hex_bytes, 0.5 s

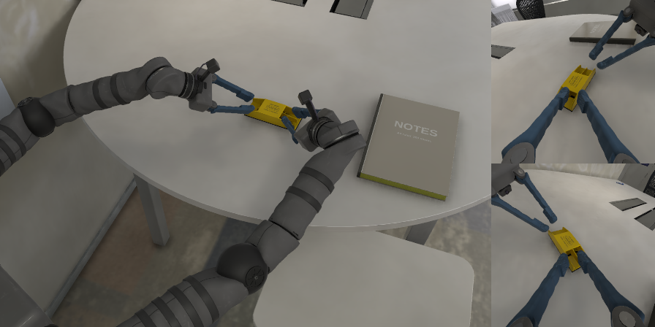R 117 884 880, -33 51 79, 75 -37 55, 19. L 1 885 936, 83 52 21, 3 33 -94, 18. Camera 944, 0 77 64, 100 0 0

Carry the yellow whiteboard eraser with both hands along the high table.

749758901800800800D8571E87D8EC800800800D9F
